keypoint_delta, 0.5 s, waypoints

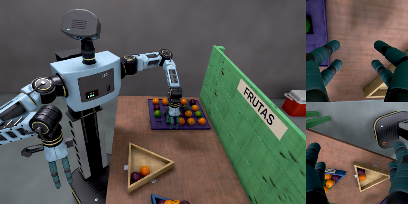R -276 604 412, 0 100 0, -44 0 90, 112, tips 19 -66 131, 19 66 131, -19 66 131, -19 -66 131. L 186 801 894, 4 99 -10, 19 -10 -98, 53, tips 19 34 131, 19 -35 131, -19 -35 131, -19 34 131. Base. Camera 928, 5 58 81, 100 -8 0

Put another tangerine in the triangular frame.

R500500500500500500500500500 L589521618484508519496493530i500500500m500500500r500500500 B500500500
